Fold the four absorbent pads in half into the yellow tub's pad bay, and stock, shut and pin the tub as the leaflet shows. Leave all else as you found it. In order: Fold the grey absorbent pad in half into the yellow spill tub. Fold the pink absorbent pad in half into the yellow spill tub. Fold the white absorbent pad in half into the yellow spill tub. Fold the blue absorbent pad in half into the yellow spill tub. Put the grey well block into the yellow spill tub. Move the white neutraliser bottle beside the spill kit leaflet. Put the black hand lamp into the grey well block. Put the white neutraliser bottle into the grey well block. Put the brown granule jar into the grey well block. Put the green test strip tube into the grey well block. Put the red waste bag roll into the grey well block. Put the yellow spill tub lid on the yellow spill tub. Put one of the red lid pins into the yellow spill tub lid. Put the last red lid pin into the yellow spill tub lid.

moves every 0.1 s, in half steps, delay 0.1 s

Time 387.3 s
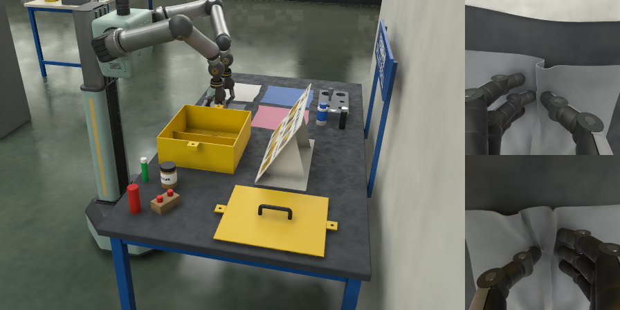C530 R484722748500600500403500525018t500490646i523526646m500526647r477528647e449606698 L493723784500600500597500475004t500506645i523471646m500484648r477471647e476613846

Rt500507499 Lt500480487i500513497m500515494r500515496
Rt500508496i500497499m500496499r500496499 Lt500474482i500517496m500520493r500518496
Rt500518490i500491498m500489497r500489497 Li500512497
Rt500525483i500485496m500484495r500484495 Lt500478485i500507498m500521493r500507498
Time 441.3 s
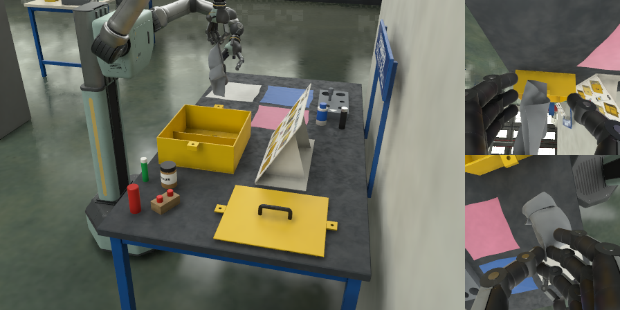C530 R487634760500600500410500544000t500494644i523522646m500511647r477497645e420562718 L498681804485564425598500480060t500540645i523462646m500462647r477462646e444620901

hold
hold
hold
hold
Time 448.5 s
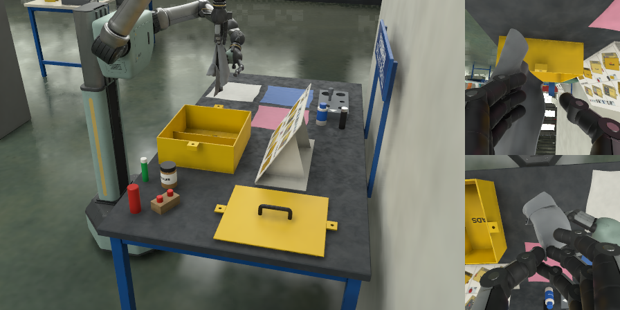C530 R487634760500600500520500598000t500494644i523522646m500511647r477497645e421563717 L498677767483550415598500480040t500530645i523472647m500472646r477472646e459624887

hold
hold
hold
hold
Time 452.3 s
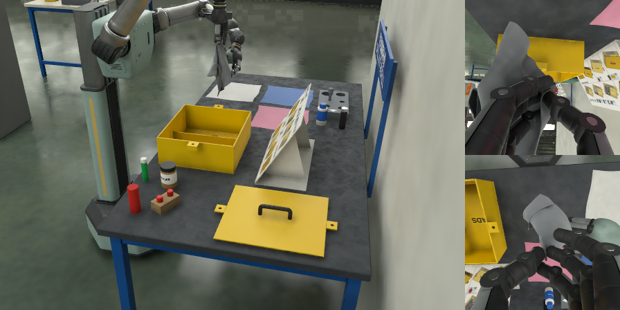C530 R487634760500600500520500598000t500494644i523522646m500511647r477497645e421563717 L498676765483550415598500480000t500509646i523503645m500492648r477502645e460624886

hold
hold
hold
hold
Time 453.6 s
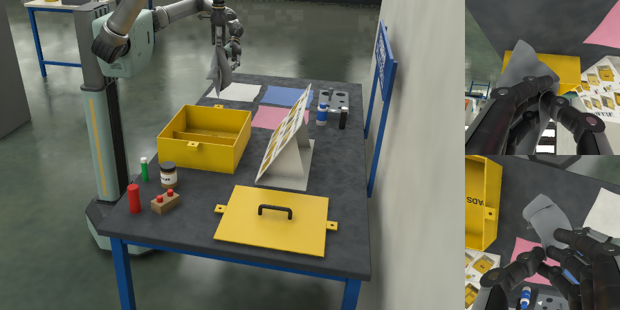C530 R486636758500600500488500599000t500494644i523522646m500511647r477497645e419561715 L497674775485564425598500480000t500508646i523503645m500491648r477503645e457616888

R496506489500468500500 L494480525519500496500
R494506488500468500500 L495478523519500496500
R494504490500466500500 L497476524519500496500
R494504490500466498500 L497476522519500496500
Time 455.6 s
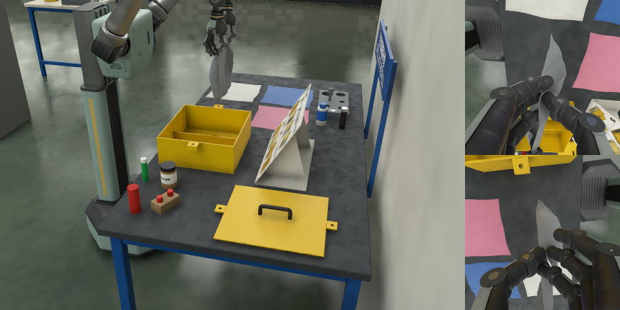C530 R484644749500600500403500523000t500495644i523522646m500512648r477496645e416560708 L493645790496598481598500479000t500508645i523503645m500491648r477501646e449574865

R498500498 L500498502502498500500
hold
hold
hold
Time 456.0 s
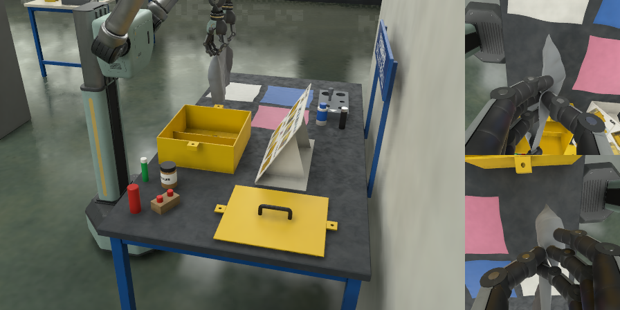C530 R485644749500600500402500520000t500495644i523522646m500512648r477495644e416560708 L493644790496599483598500480000t500508645i523503645m500491648r477500647e448573863

hold
hold
hold
hold
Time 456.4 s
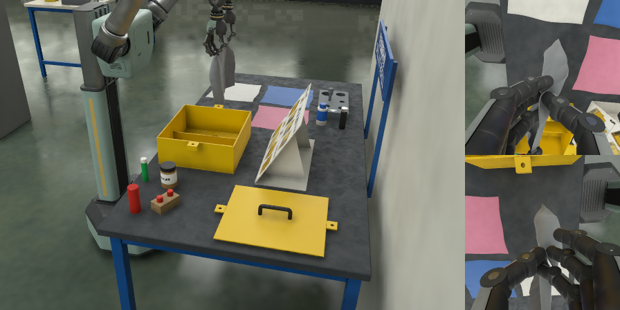C530 R484644749500600500402500520000t500495644i523522646m500512648r477495644e416560708 L493644790497599483598500480000t500508645i523503645m500491648r477500647e448573863

hold
hold
hold
hold
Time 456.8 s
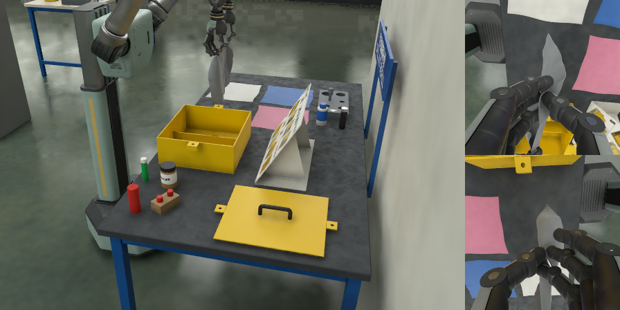C530 R484644749500600500402500520000t500495644i523522646m500512648r477495644e416560708 L493644790497599483598500480000t500508645i523503645m500491648r477500647e448573863

hold
hold
hold
hold
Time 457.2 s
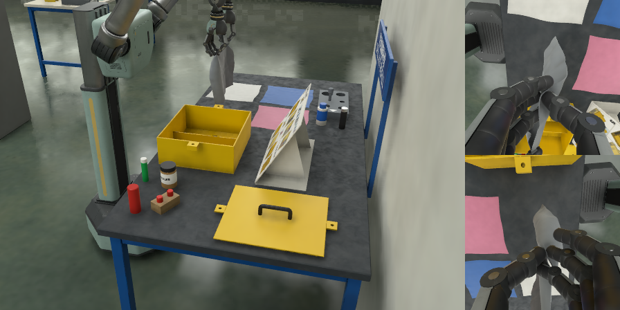C530 R484644749500600500402500520000t500495644i523522646m500512648r477495644e416560708 L493644790497599483598500480000t500508645i523503645m500491648r477500647e448573863

hold
hold
hold
hold
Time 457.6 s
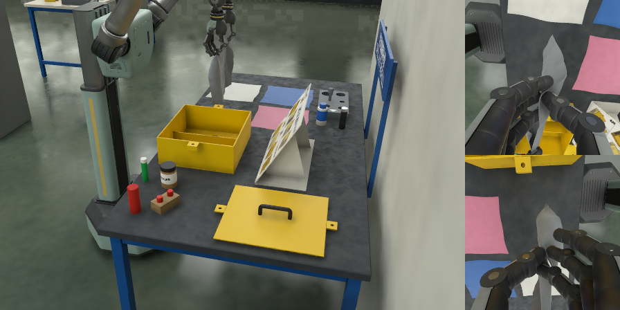C530 R484644749500600500402500520000t500495644i523522646m500512648r477495644e416560708 L493644790497599483598500480000t500508645i523503645m500491648r477500647e448573863

hold
hold
hold
hold
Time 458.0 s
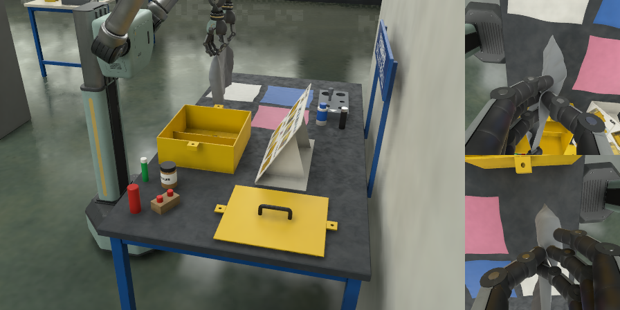C530 R484644749500600500402500520000t500495644i523522646m500512648r477495644e416560708 L493644790497599483598500480000t500508645i523503645m500491648r477500647e448573863

hold
hold
hold
hold
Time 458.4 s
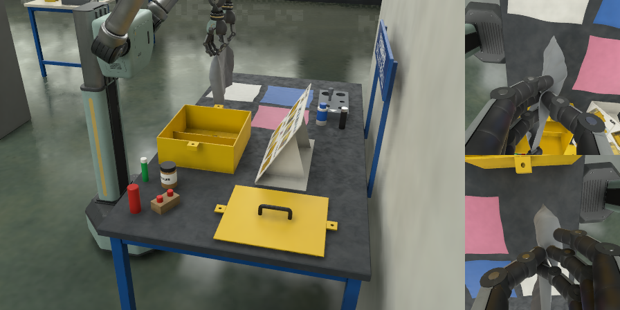C530 R484644749500600500402500520000t500495644i523522646m500512648r477495644e416560708 L493644790497599483598500480000t500508645i523503645m500491648r477500647e448573863

hold
hold
hold
hold
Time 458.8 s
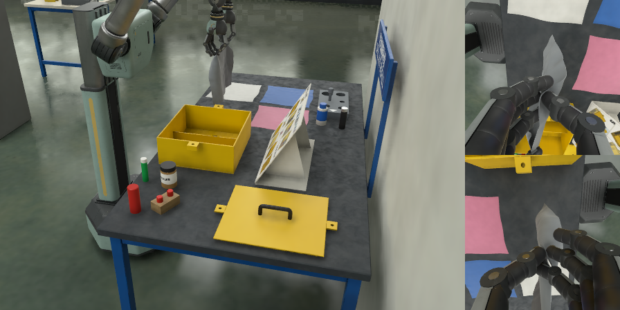C530 R484644749500600500402500520000t500495644i523522646m500512648r477495644e416560708 L493644790497599483598500480000t500508645i523503645m500491648r477500647e448573863

hold
hold
hold
hold
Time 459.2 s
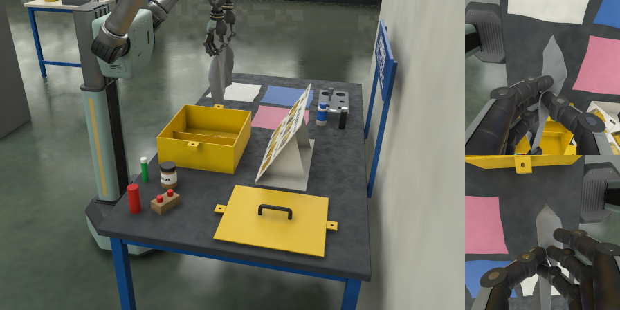C530 R484644749500600500402500520000t500495644i523522646m500512648r477495644e416560708 L493644790497599483598500480000t500508645i523503645m500491648r477500647e448573863

hold
hold
hold
hold
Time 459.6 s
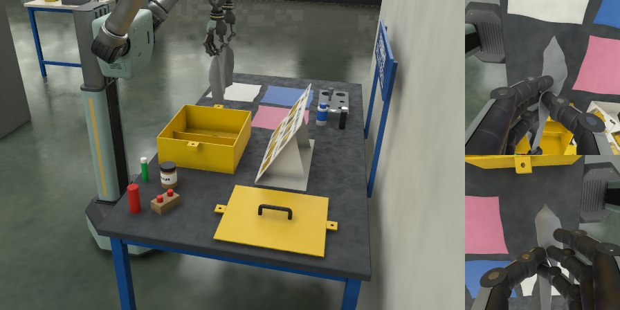C530 R484644749500600500402500520000t500495644i523522646m500512648r477495644e416560708 L493644790497599483598500480000t500508645i523503645m500491648r477500647e448573863

hold
hold
hold
hold
hold
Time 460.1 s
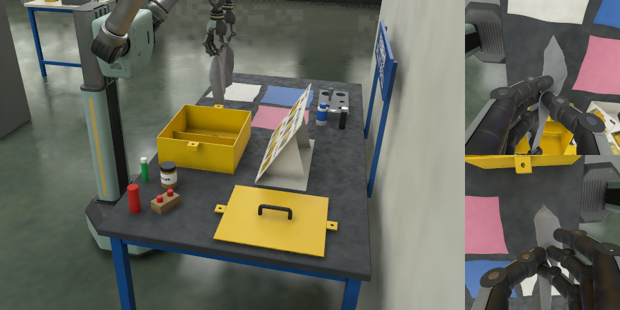C530 R484644749500600500402500520000t500495644i523522646m500512648r477495644e416560708 L493644790497599483598500480000t500508645i523503645m500491648r477500647e448573863

hold
hold
hold
hold
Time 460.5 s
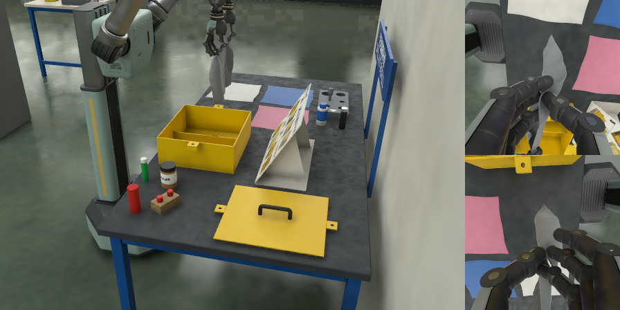C530 R484644749500600500402500520000t500495644i523522646m500512648r477495644e416560708 L493644790497599483598500480000t500508645i523503645m500491648r477500647e448573863

R486500497 L487500501500500498500
R472502498 L473502500504500499500
R449506499 L451504499509500498500e480482498
R433508499 L433506499511500496500e472474498
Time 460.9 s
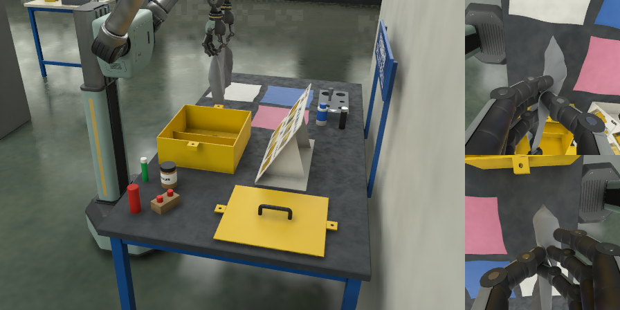C530 R482645749500600500402500520000t500495644i523522646m500512648r477495644e415559706 L491645791497599485598500480000t500508645i523503645m500491648r477500647e448573864

R420508498 L422508499513500497500e478480499
R420510498 L422512499513500499500e487486495
R428518500 L428520500513500499500
R438526502 L438526500511500498500
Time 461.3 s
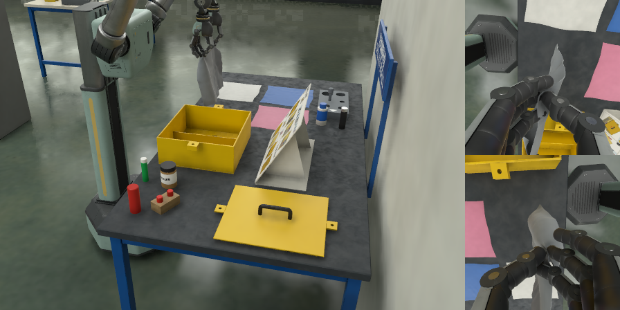C530 R467647750500600500402500520000t500495644i523522646m500512648r477495644e410558697 L476647791499600494598499480000t500508645i523503645m500491648r477500647e442568863

R456534502 L457534500506500499500
R471542502 L471544502
R483546502 L483548502
R489546502 L489548502
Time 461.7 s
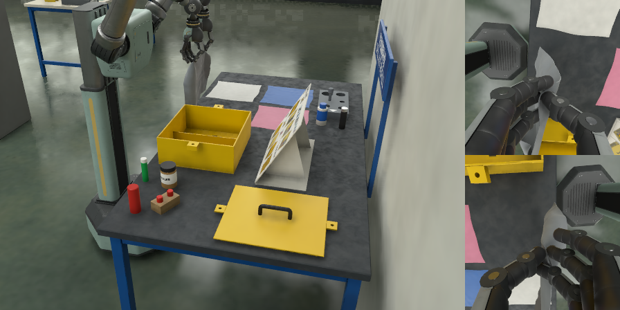C530 R458654750500600500402500520000t500495644i523522646m500512648r477495644e410560692 L466654791501600500598499480000t500508645i523503645m500491648r477500646e443569863

R500544498e522514503 L502546500
R513540495 L513540497500500502500
R524536493 L524536493
R530534493502500502500 L532534493
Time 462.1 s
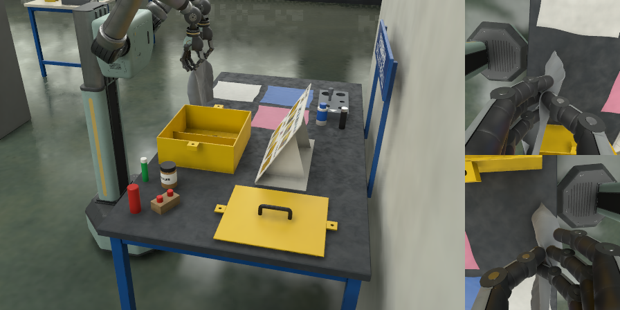C530 R458664750500600500402500520000t500495644i523522646m500512648r477495644e415563692 L467664791500600500598500480000t500508645i523503645m500491648r477500646e448573863

R535532492 L534532493502500500500
R533530491 L532530493
R531530491500500500500 L532528493500500502500
R530530493 L532528493
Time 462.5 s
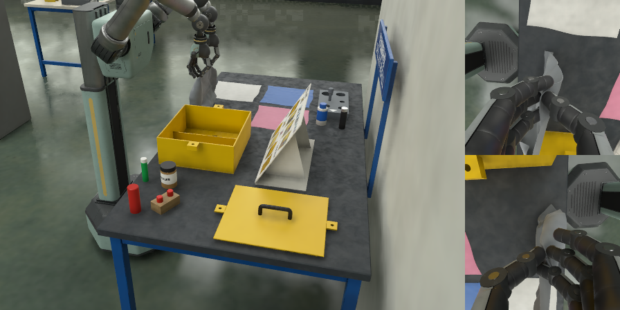C530 R466671748498600501402498520000t500495644i523522646m500512648r477495644e421567693 L474671789498600501598502480000t500508645i523503645m500491648r477500646e454577858

R532530493500500502500 L532530493500500500500
R535530492 L532532493500500500500
R533530491 L534530493500500500500
R533530491500500500500e523520516 L534530493
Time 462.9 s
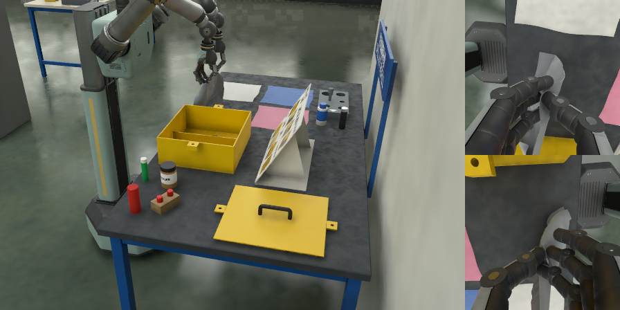C530 R474678747497600500402497520000t500495644i523522646m500512648r477495644e427572696 L482678788497600500598503480000t500508645i523503645m500491648r477500646e459581854

R533530491e525520516 L532528493500500502500
R532530493502500500500 L532530493
R533530491e532534505 L532530493500500500500
R533532491500500502500e534542504 L534530493
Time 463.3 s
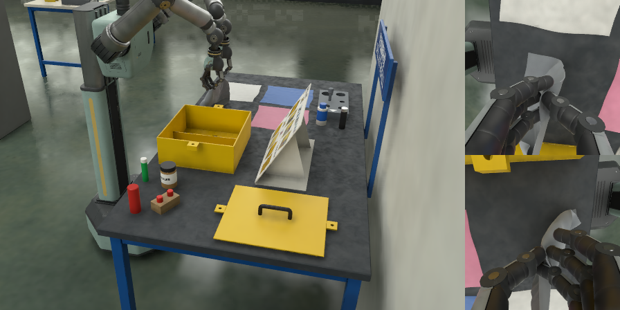C530 R481685745496600501402496520000t500495644i523522646m500512648r477495644e433576698 L490685786495600501598505480000t500508645i523503645m500491648r477500646e463585850

R533532491e531542507 L532530493502500500500
R532532493e530542505 L532530493
R530530493500500500500e530544503 L532530493500500502500
R530530493e527540508 L532530493
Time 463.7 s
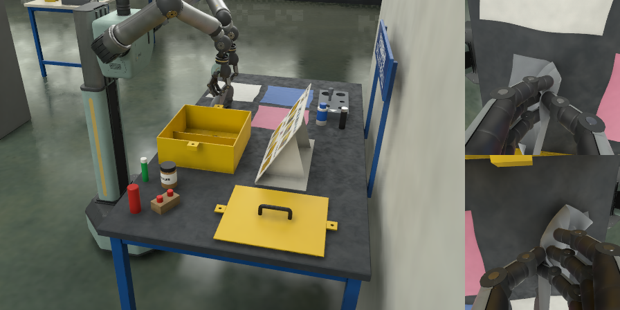C530 R489692744494600501402494520000t500495644i523522646m500512648r477495644e439585699 L497692785495600502598506480000t500508645i523503645m500491648r477500646e467589844

R533532491500500500500e526542510 L532530493e519534478
R532532493500500502500e526548510 L532532495500500500500
R532530493e524544514 L532532495
R532530493e524544514 L532530493500500502500e519538471
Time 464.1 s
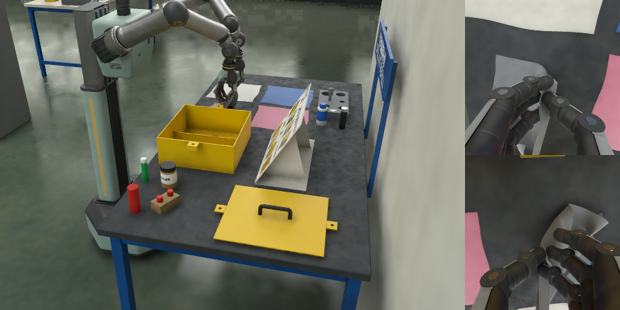C530 R496699742493600501402493520000t500495644i523522646m500512648r477495644e445594700 L505699783493600501598507480000t500508645i523503645m500491648r477500646e471596840

R531530491500500500500e522546513 L530528493e520546474
R530532493e520546519 L530532493e519544471
R532532493502500502500e519548523 L532532493502500500500e514538466
R532532493e521552525 L534530493e512540464
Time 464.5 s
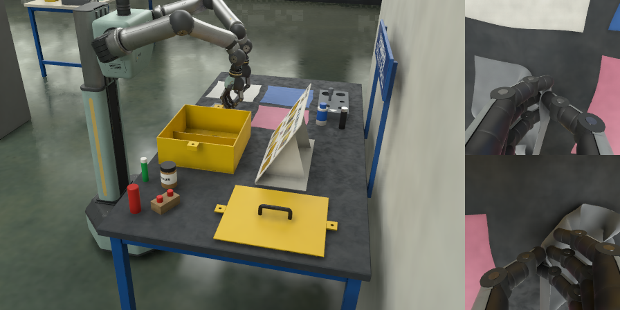C530 R504706741492600501402492520000t500495644i523522646m500512648r477495644e449603703 L512707781492600501598508479000t500508645i523503645m500491648r477500646e474603835

R530532493e519554527 L532530493500500500500e514548466
R530530493e518556531 L530530493500500502500
R530530493500498500500 L530530495
R528528492 L528526494
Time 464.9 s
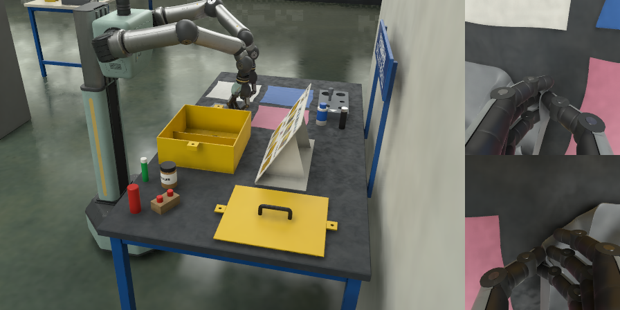C530 R511714739491600502403490520000t500495644i523522646m500512648r477495644e453614708 L520714780490599502597510479000t500508645i523503645m500491648r477500646e477612828

R520520494500500500500e508544537 L519520496
R511510498e506538526 L511512498
R502504498e503522515
Re500510510
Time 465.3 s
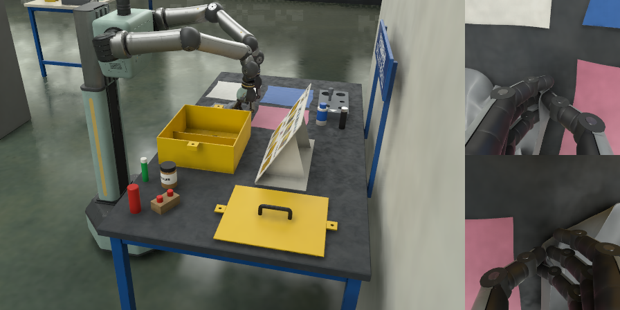C530 R517719738490599503403489520000t500495644i523522646m500512648r477495644e455622714 L525719779490599502597510479000t500508645i523503645m500491648r477500646e477617822

hold
hold
hold
hold
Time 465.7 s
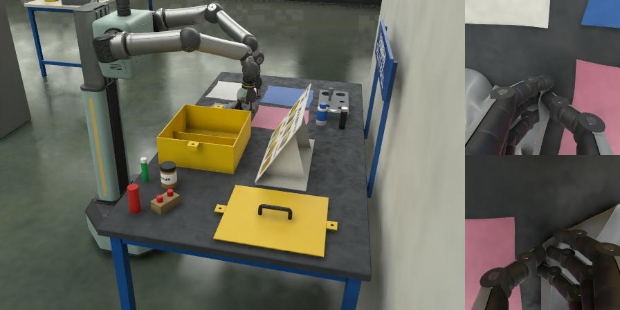C530 R517719738490599502403490520000t500495644i523522646m500512648r477495644e455622714 L525719779490600502597510479000t500508645i523503645m500491648r477501646e477617822

hold
L498498502
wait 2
R498498498 L500498502
R500500498498500498500 L503498503
R504500499499500496500 L507500504499498496500
R507500497499500494500 L509500504499498494500
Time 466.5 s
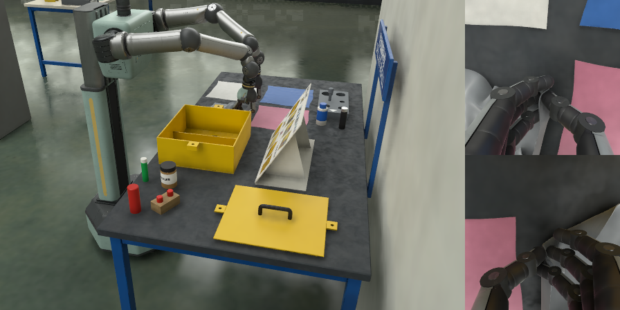C530 R517719738491600502402490520000t500495644i523522646m500512648r477495644e455622714 L526719779490600502597510479000t500508645i523503645m500491648r477501646e477617822

R509500496497500493500 L509500504499500494500
R509500496497500493500 L512500503499500494500e503516503
R507500495 L509500504499500494500
R503500497 L505500505499500496500
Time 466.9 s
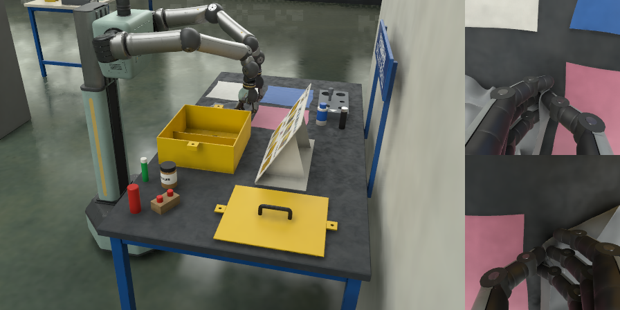C530 R520719738495600501402495520000t500495644i523522646m500512648r477495644e455622714 L529719779495600501598505480000t500508645i523503645m500491648r477500646e477618823

R499500496498500498500 L502498502
hold
hold
hold
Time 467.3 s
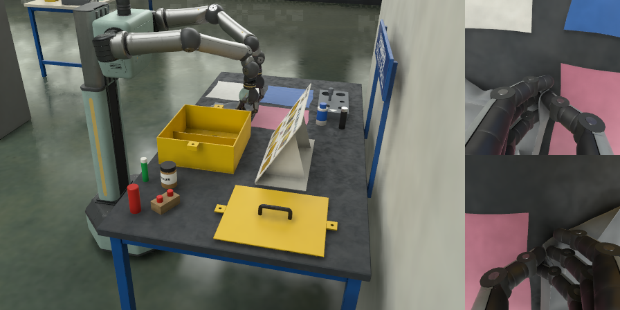C530 R521719738497600501402496520000t500495644i523522646m500512648r477495644e455622714 L530719779496600500598504480000t500508645i523503645m500491648r477500646e478619824

Rt500504498 Lt500491496i500499500
Rt500494501i500505500m500503499r500513503 Lt500502499i500488503m500499499r500492501
Rt500473503i500516501m500520501r500534505 Lt500523501i500470504m500479500r500475502
Rt500460502i500522501m500530500r500547503 Lt500535500i500460502m500472499r500463501
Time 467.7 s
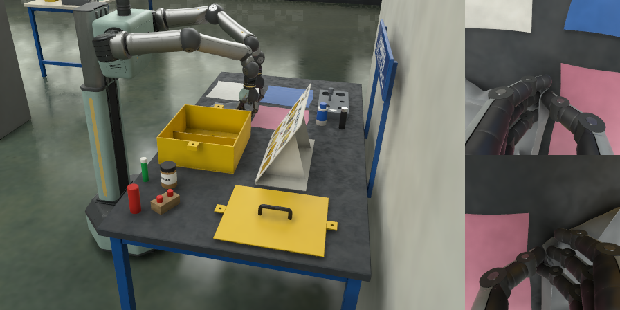C530 R521719738497600501402497520003t500493644i523524646m500513647r477500646e455622714 L530719780497600501598503480001t500509645i523498646m500490648r477497647e478619824

Ri500519501r500537500 Lm500468498r500462499
Rt500476499i500511500m500519499r500522498 Lt500525499i500480499m500479499
Rt500488498m500509498r500511498 Li500486499m500487499
Rm500505499 Lt500508499i500491499
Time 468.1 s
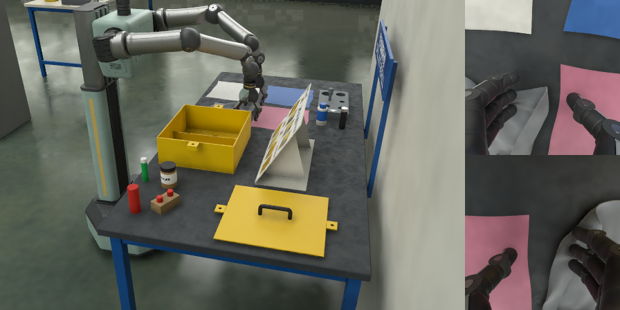C530 R521719738497600500402497520067t500457646i523544647m500542648r477542647e455622714 L530719780497600500598503480066t500542646i523462648m500458647r477458647e478619825

hold
hold
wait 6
R496496499 L496496501
R496486499 L496486501
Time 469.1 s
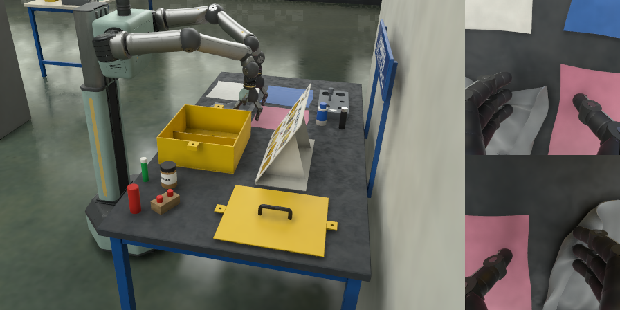C530 R521719738497600500402497520074t500453645i523545647m500545647r477546647e455622714 L530719780497600500598503480075t500547645i523455647m500455647r477455646e478619825

R496472499500500498500 L498470500500500498500
R494448501 L496448499499500496500
R490430500499502496500 L489430502499500496500
R473424502499502496500 L474424504
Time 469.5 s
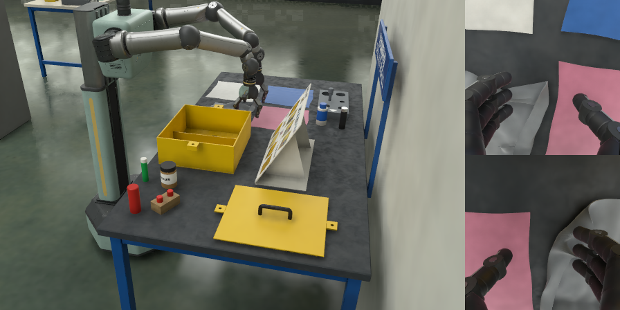C530 R521713738497600500402497520074t500453645i523545647m500545647r477546647e454618712 L530713780498600500598502480075t500547645i523455647m500455647r477455646e477615826

R453432508 L457430507500502498500
R436444510500502498500 L441444509
R424458511 L430460511500502500500
R419466512500504500500 L424468511500504500500
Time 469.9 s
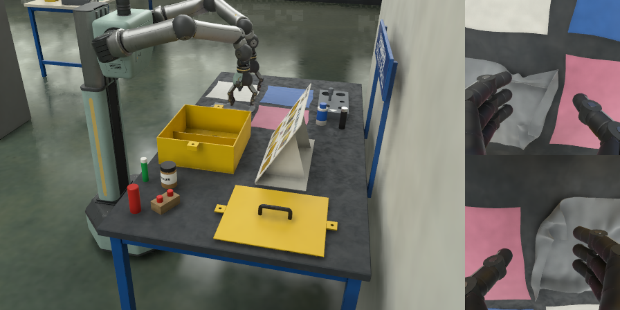C530 R513699739500600500402500521074t500453645i523545647m500545647r477546647e450606702 L522699781500600500598500479075t500547645i523455647m500455647r477455646e474604836

R419470514500504502500 L424468511e484472544
R421470515500504502500e478470468 L426470512500504500500e480462532
R427472512e476460480 L432472509e480464524
R443478508502502502500e480468487 L447478508500502502500e485476519
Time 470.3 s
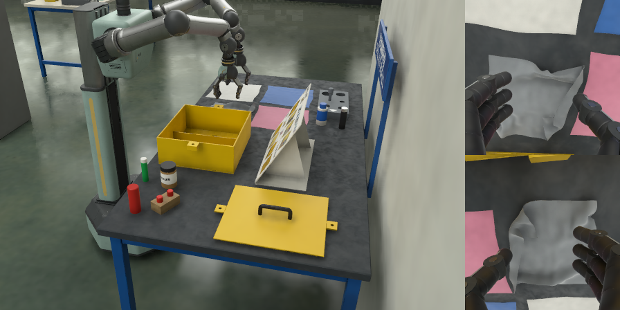C530 R496692742501600500403501524074t500453645i523545647m500545647r477546647e445599692 L506692784501600500597499476075t500547645i523455647m500455647r477455646e471598846

R464488504 L466488505
R485494503 L485494501
hold
hold
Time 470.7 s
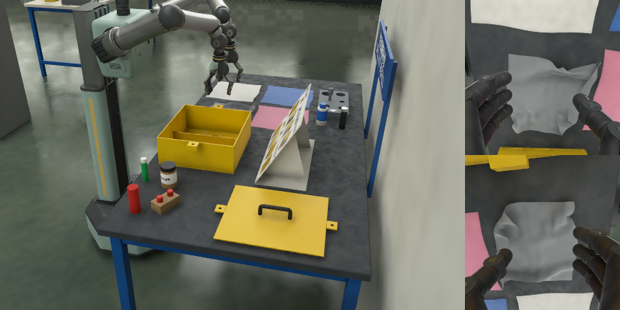C530 R487689744500600500403500525074t500453645i523545647m500545647r477546647e442594689 L498689785500600500597499475075t500547645i523455647m500455647r477455646e468594850

hold
hold
hold
hold
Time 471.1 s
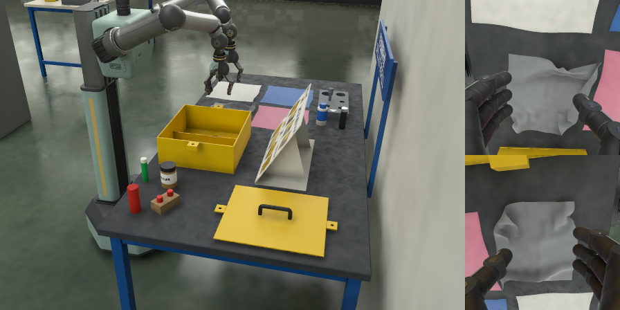C530 R487689744500600500403500525074t500453645i523545647m500545647r477546647e442594689 L498689785500600500597500475075t500547645i523455647m500455647r477455646e468594850

R498498502
R498498502
L496498499
hold
hold
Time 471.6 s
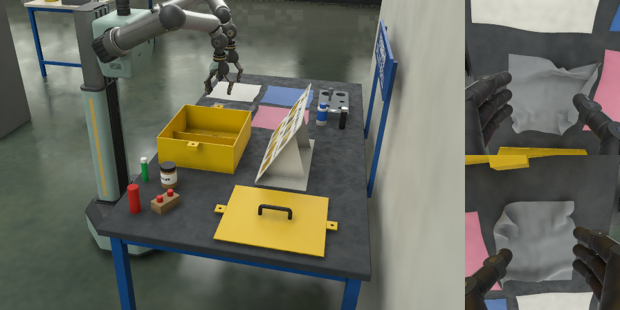C530 R487689744500600500403500525074t500453645i523545647m500545647r477546647e442594689 L498689785500600500597500475075t500547645i523455647m500455647r477455646e468594850

R500504498500502500500t500504500i500497499m500497500r500497500 L500504498t500497500i500503500m500503500r500504500
R502512498500504500500t500508500i500494499m500493500r500493500 L501512496t500493500i500507500m500507500r500507500
R504522499500506500500t500511500i500491500m500490500r500490500 L503522495t500490500i500510500m500510500r500510500
R505530497500508500500t500512500i500489500m500489500r500488500 L508530494500498500500t500488500i500511500m500511500r500511500
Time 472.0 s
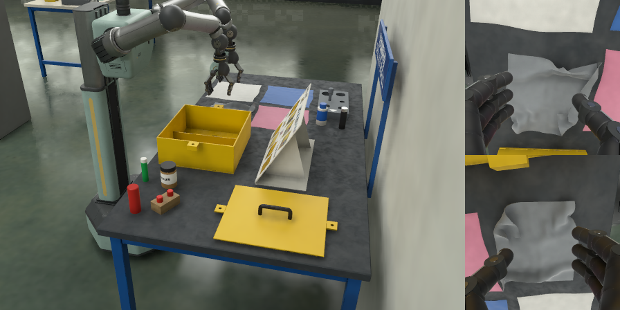C530 R488690744500600500403500526069t500456645i523543646m500543647r477543647e442595690 L498691785500600500597500475071t500545645i523457647m500457647r477458646e469595849

R507536497500510498500t500512500i500488500m500488500r500488500 L508536492t500488500i500512500m500512500r500512500
R509538498500512498500t500512500i500488500m500488500r500488500 L508540492500498500500t500488500i500512500m500512500r500512500
R509538498500512500500t500512500i500488500m500488500r500488500 L508540492t500488500i500512500m500512500r500512500
R509538498500512500500t500512500i500488500m500488500r500488500 L508540492500498498500t500488500i500512500m500512500r500511500
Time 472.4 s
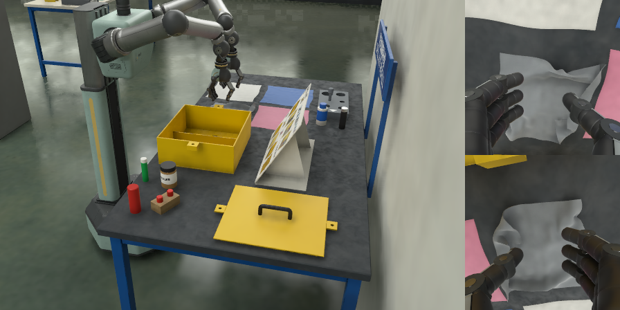C530 R490698743500600500406500533043t500468645i523530647m500530647r477530647e445600690 L500698783500600500597500477045t500533645i523470647m500470647r477471647e471599846

R509538498500510500500t500503500i500499500m500498500r500498500 L508538492t500497499i500502499m500502499r500501500
R507538497500510498500i500499500m500499500r500499500 L507538489500498500500t500494498i500504499m500504499r500503499
R507536497500510498500t500502500i500498500m500497500r500498500 L509536490500496500500t500498500i500503500m500503500r500502500
R509536498500512500500t500502500i500499500m500498500r500498500 L508536492t500499500i500500501m500500501r500501500
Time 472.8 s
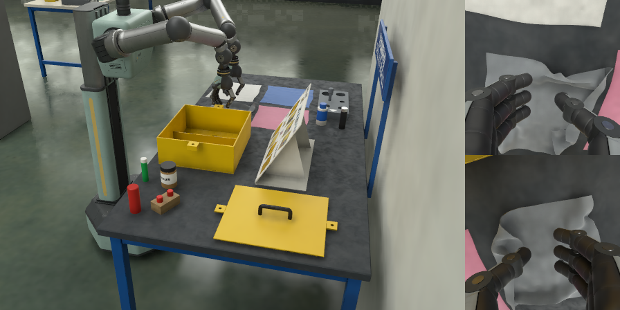C530 R492707743500600500409500541028t500476645i523523647m500522647r477522647e447606691 L502707781500600500598500478028t500524645i523479646m500478646r477478646e474605843

R509536498500510500500t500506498i500498499m500497499r500497499 L508536494t500497500i500501500m500501500r500501500
R504532499500508500500t500502500i500498500m500498500r500498500 L505534495t500499500i500501500m500502500r500502500
R500524498t500501500i500499500m500498500 L503526497m500502500r500501500
R498518498t500503499i500498499m500497499r500498499e505508507 L498518498t500497499i500503499m500503499r500502499
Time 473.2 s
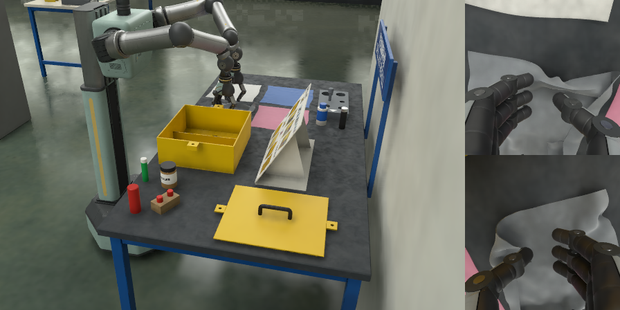C530 R494715743499600500412499547021t500480644i523520646m500519646r477519646e449612692 L505715779500600500598500479023t500521644i523481647m500480647r477480646e476610840

R498514500t500501500i500498500m500499500r500499500 L496512499t500498500i500501500m500501500r500501500
R498512502t500502500i500499500m500499500r500499500 L498512500i500501500m500501500
R498512500t500499501i500501501m500501501 L498514502t500496499i500502500m500503500r500502500
R498514500t500500501i500501500m500499500 L498514500t500501500i500499500m500500501r500499500
